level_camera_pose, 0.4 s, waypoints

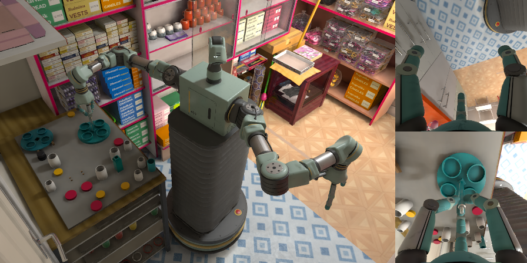R -545 1115 1247, 0 100 0, 100 0 10, 8, tips 0 -11 146, 12 7 146, -10 5 146. L 533 1026 728, 0 100 0, -76 0 66, 142, tips 0 82 147, 71 -41 147, -71 -41 147. Base. Camera 1270, 2 70 71, 100 -3 0
R364779562500600500600500510008t500500500i500500500m500500500 L633757432500600500424500566142t500500500i500500500m500500500 B500500500

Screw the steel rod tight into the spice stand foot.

R364779562501600500562500421000t500517490i478488485m521489485
